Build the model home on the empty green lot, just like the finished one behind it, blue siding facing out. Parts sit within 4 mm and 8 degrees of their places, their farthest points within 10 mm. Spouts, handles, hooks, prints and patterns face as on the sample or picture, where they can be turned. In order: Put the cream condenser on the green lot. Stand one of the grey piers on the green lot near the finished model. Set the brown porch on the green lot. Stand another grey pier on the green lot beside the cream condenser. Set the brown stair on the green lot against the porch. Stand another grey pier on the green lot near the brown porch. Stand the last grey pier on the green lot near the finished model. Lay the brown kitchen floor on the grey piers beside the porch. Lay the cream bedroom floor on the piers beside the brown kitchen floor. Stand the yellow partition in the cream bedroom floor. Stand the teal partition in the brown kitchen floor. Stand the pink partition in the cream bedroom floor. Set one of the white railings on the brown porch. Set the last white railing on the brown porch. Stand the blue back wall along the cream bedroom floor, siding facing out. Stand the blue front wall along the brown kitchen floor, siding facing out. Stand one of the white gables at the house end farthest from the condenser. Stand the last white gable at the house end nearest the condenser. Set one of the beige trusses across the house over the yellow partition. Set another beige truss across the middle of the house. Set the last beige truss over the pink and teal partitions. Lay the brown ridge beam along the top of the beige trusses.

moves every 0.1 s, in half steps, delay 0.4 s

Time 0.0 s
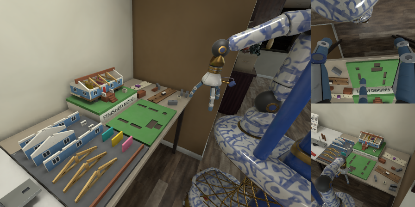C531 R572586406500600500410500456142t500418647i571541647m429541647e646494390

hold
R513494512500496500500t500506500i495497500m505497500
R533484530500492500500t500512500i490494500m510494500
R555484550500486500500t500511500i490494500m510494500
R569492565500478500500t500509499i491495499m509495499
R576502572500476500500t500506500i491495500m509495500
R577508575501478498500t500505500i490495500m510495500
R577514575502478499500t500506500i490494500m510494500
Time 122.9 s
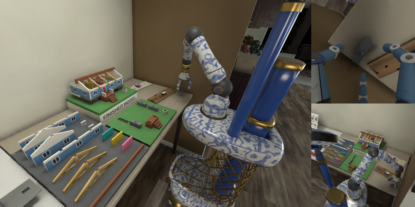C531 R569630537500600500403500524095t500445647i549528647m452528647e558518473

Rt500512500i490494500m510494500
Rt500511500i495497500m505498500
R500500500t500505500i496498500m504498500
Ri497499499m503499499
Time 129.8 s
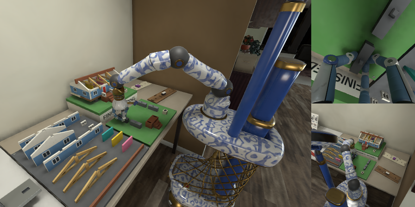C531 R458635422504600507452508413015t500479645i507510642m494511641e528537409

hold
R500502500
R500482500500500500500e510488492
R500476500
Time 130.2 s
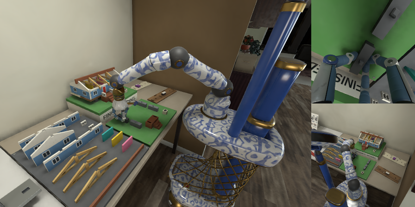C531 R458636422504600508451509413015t500479645i507511641m494511640e528537409

R500472500
R500480500
hold
hold
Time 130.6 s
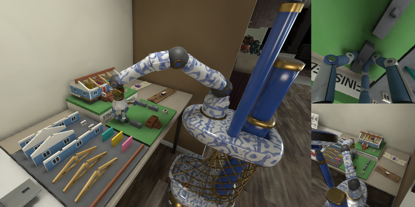C531 R458635422504600508451509413015t500479646i506511642m494511641e528537408

hold
hold
R500502500501502498500
R500504500499502496500
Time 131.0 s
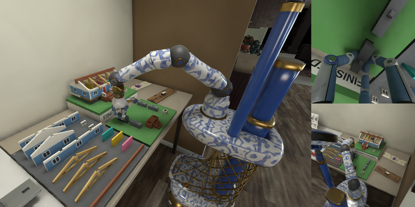C531 R458632422504600508452509413015t500479646i506511642m494511641e529535408

R499508502
R499510502
R500510500
R501510498
R500510500i488486489m513486489
R500514500
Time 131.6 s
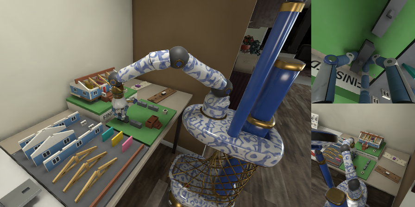C531 R458633422506600507451509413015t500479646i506511642m494511641e528537409

R500516500
R498518499
R498520501
R500522500
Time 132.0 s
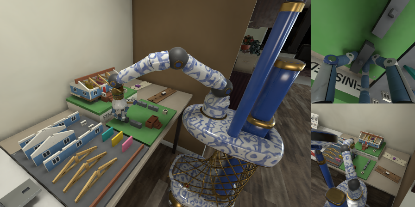C531 R458635422506600507451509413015t500479646i506511642m494511641e527538409

R500524500m511486491
R500524500501500498500
hold
hold
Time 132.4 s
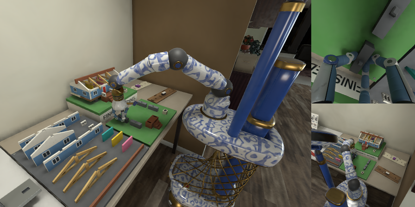C531 R458636422506600508451509413014t500479646i506511641m494511641e527538409

R500512500t500512495i493492495m507492495
R500502500t500501500i499499500m501499500
R500500500t500499500i501500500m499500500
Rt500499500i501501500m499501500
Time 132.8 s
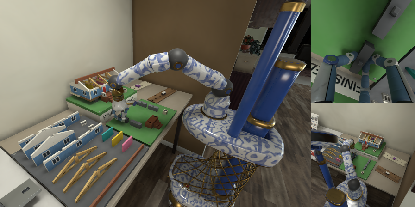C531 R458636422506600508451510413014t500479645i506511641m494511641e527539408

Rt500499500i501501500m499501500
Rt500498500i502501500m498501500
R500500500t500491500i512504502m488504502
R500492500t500490500i515504503m484504504
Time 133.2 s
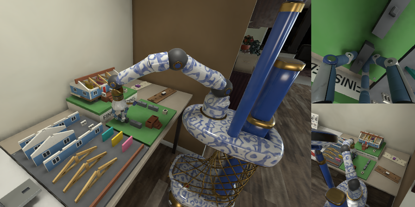C531 R458636422506599508451510413018t500477646i507511642m493512641e527539409

R499468502t500494500i515503504m485503504
R504444501t500499500i510501503m490501503
R516426494498500501500m494500502
R533420484495500503500i503500501
R555434474495500505500e561426488
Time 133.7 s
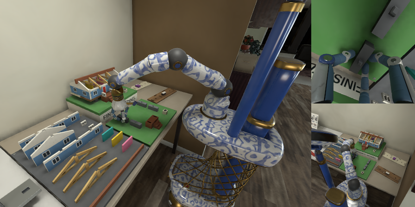C531 R458636422506599508451510413033t500469646i516514643m484514643e527538409

R574462466493500504500e569428484
R578498463493498504500
R573526468493498504500i501500500
R551542479495500503500
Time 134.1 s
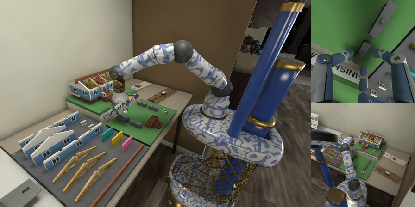C531 R461622421505600506451508413046t500468646i526515646m474515646e533528409

R528542489498500501500
R510528494t500500501
hold
hold
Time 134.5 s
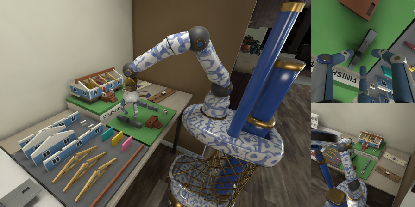C531 R476620413500600501451501413046t500468646i526515647m473515647e546516407

hold
Rt500504500i498499500m502499500
Rt500506500i496498500m504498500
Rt500506500i496498500
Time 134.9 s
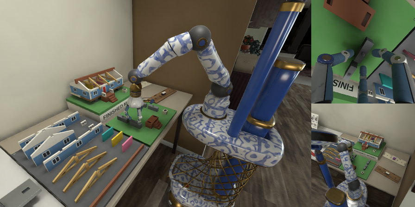C531 R480625412500600500452500413047t500468647i527515647m473515647e546515406

Rt500506500i496498500m504498500
Rt500506500i496498500m504498500
Rt500506500i496498500m504498500
Rt500506500i496498500m504497500
Rt500506500i496498500m504497500
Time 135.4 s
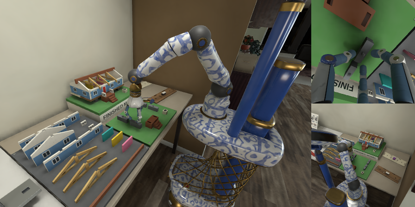C531 R480625412500600500451500413039t500473647i524514647m476514647e546516406

Rt500506500i496497500m504497500
Rt500506500i496497500m504498500
Rt500506500i496497500m505498500
Rt500506500i495498500m505498500
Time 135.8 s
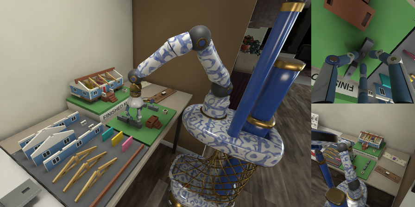C531 R480625412500600500451500413028t500480647i520512647m480511647e546516406

Rt500506500i495498500m505497500
Rt500506500i495498500m505497500
Ri495497500m505497500
Ri495497500m505497500
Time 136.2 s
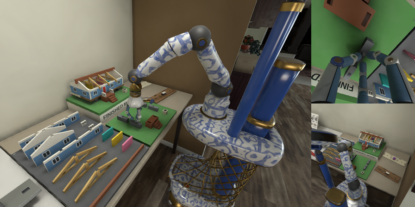C531 R480625412500600500451500413016t500488647i516509647m485509647e546516406

Ri495497500m505497500
Ri495497499m505497499
Rt500504497i496497497m505497497
Rt500505497i495497496m506496496
